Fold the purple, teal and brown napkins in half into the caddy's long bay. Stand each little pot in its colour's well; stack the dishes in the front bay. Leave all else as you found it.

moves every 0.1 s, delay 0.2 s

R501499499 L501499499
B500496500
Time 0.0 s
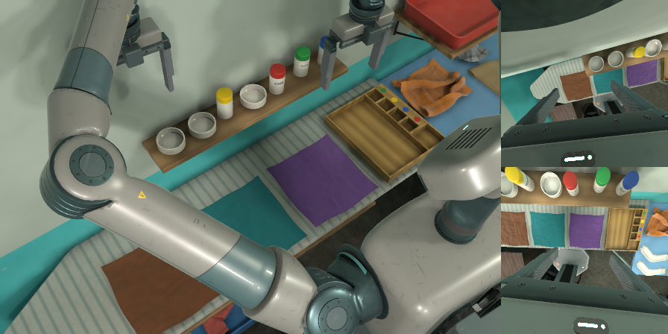C555 R562711462500600500587500549128e644657477 L446698431500600500587500549128e445646347

B501484500
B502469500
B503455500
B503445499
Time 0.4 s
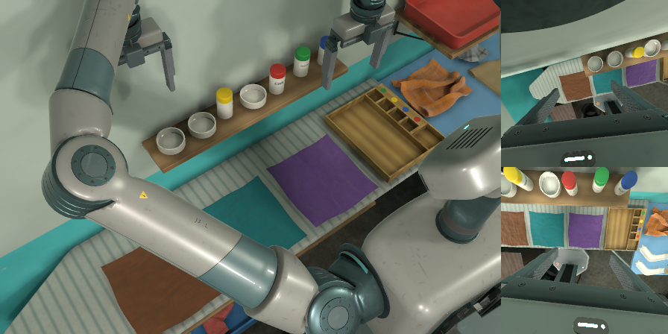C555 R563710463501600500587499549128e646657478 L447698432501600500587499549128e447646348

B503439499
B503440500
B503446500
B503457500
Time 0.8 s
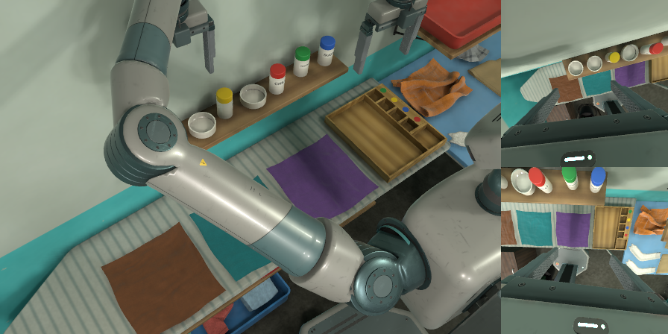C555 R586711477500600500587500549128e665657490 L469698446500600500587500549128e466646360

B502471500
B501486500
hold
hold
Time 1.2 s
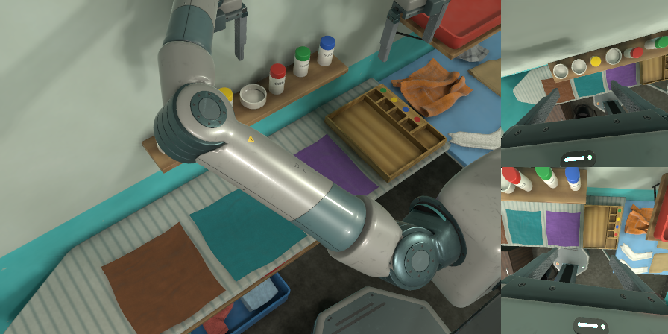C555 R599711486500600500587501549128e680657500 L483698455500600499587501549128e481646370

hold
hold
hold
hold
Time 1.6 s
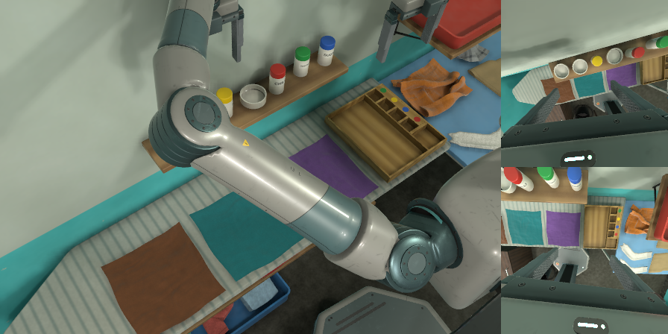C555 R597710485500600500587500549128e681657500 L481698454500600500587500549128e482646370

hold
hold
hold
R499501499 L503501497
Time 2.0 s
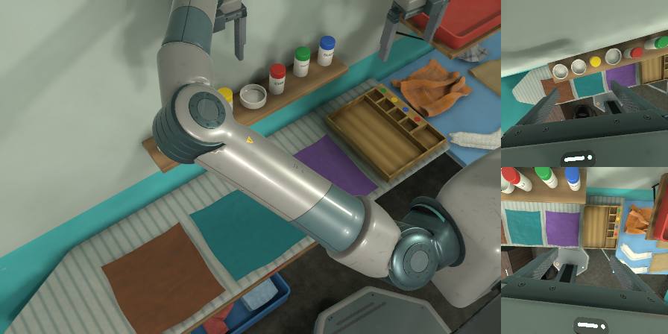C555 R599711486500600500587500549128e681657500 L482698455500600500587500549128e482646370

R498503500500500500496 L507503496500500500496
R495508501501499501500 L513507493501499501500
R492512501501498501495 L519512490501498501496
R488518501502498501500 L527518486502498501500
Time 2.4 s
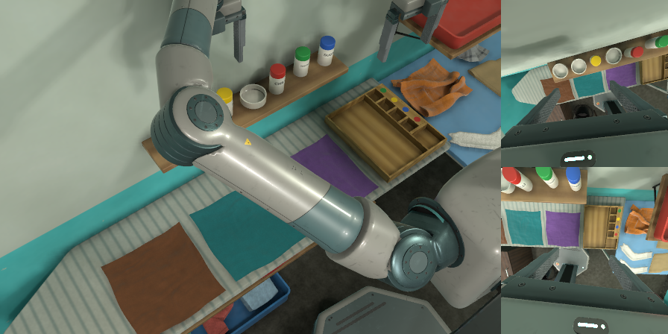C555 R598711485500600500587500549124e680657501 L483699454500600500587500549124e482646370

R484523501502497501495 L533523482502498501495
R480528502502497501500 L539528480502497501500e494504484
R479532503502497502495 L542531478502497501494e495503485
R478533503503497502500 L545534479502497501500e496503488
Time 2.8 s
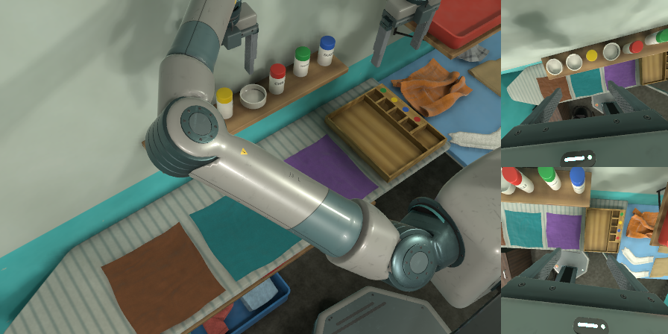C555 R593717486499600502586500551115e677659502 L491705450498600502586500551115e480647365

R478534503503497502494 L545535479502497501495e496504491
R478534502503497502500 L545536481502497501500e497504496
R478535502502497502495 L544536482502497501494e498503501
R479535502502497502500 L543537483502497500500e499503505
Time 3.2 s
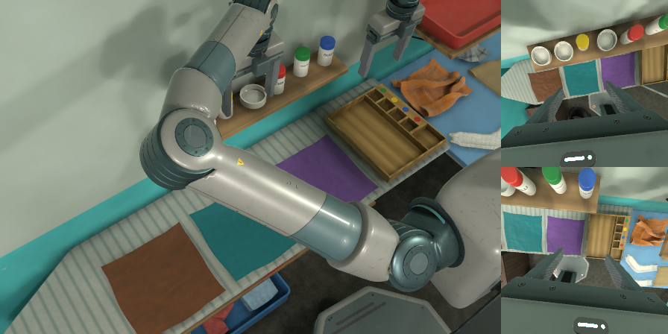C555 R586728487498600504584500554104e671664504 L505716443496600504584501554104e478648360

R480536502502497502494 L542538485502498500495e500503510
R480536501503497502500 L541539487502498500500e501503515
R481536501503498502495 L540539489502498501495e503502521
R481537501502498502500 L539539491502498501500e504502527
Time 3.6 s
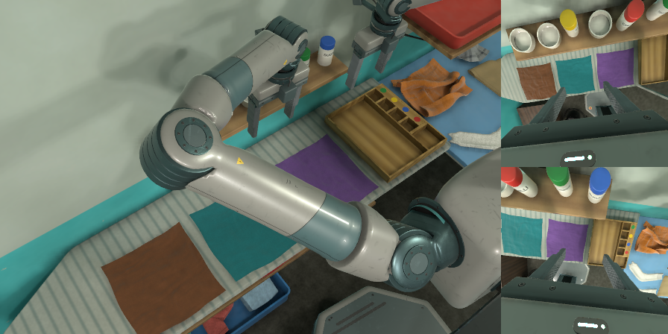C555 R579740488496600506582500557093e665670505 L518728438495600506582501557093e478648361

R482537501502499502495 L537540493502499501494e506503531
R483537500502499502500 L536541496e507505537
R483538499502500502496 L534541498502500501496e509507540
R484538499502500502500 L533542500e510509544
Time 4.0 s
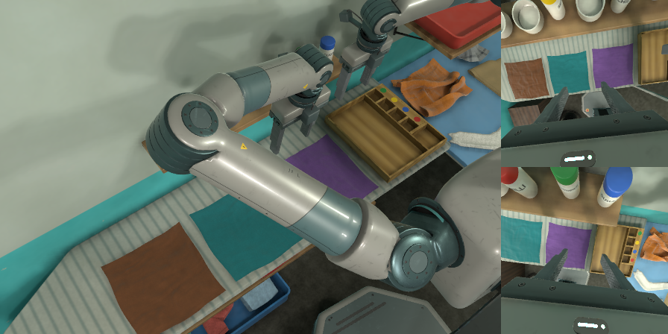C555 R573752489494599509581500559083e659677507 L529741435493599509581501559082e480648368

R484538499502500502495 L533542501502500501496
R484538499 L533543502502500501500
R484538499502500502496 L533544502502500501496
R485539498e482524499 L533545503502500500500e516524554
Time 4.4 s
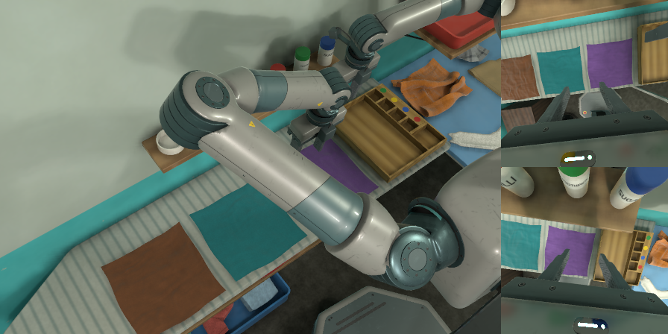C555 R567764489493599511581500559074e653684507 L540755436492599510581501559074e483650382

R485540498502500502496e482524498 L532545504502500500495e518528554
R485539498 L532546504502500500500e521532554
R486540498502500502496 L532547505502500501496
R486540499 L531548506502500501500
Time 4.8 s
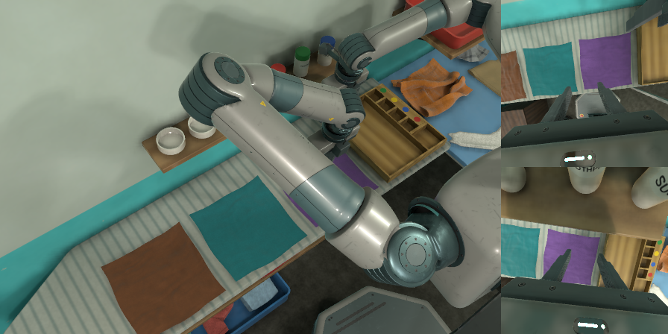C555 R562777489491599512581500559066e647691507 L550770437491599512581500559065e489657399

R487541498502500501495 L531548507502500501496
R486541498502500501500 L531549508
R486541497502500502496 L530549508502501501495e527550542
R487542497 L530550510e528550538
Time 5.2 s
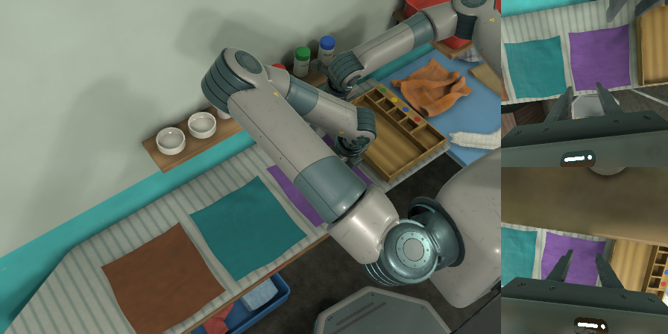C555 R557790489490599514581500559056e642700506 L559785439489598514581500559057e497669416

R488542497502500502496e485527493 L529550511502500501497e528550534
R489540497 L527549512502500501500e528550529
R490537497 L525545512
R492532497 L521539510
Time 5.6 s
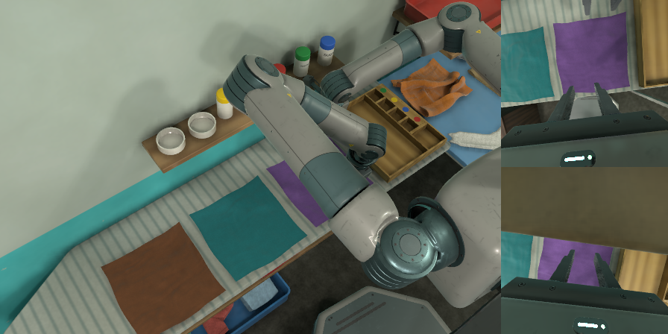C555 R553804488489598515581500559048e637709504 L569802442488598515581501559049e506685429

R493526497501499501500 L516532509501500500497
R496518498 L511523506
R497512498501500501497 L508515505501500500500
hold
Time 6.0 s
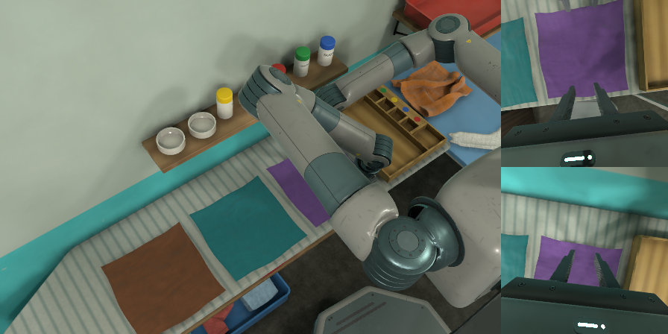C555 R550815487488598516581500559048e633716502 L575814446488598516581500559046e514699436

hold
R500500499
hold
hold
